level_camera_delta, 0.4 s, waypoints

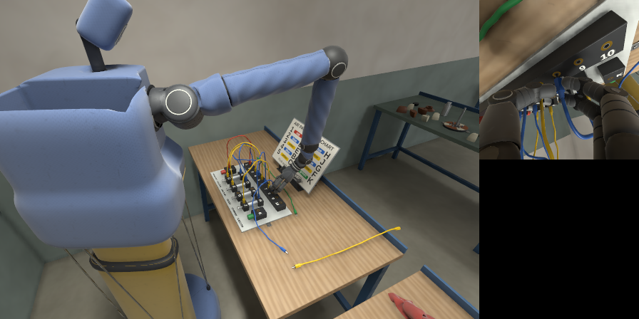R 164 923 1036, -64 77 -5, -22 -25 -94, 4, tips 0 -16 159, 15 13 162, -15 10 160. Base. Camera 1847, -1 57 82, 100 2 0

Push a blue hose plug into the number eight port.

R499504500500500500496t500512493i500489494m500492495 B500500500
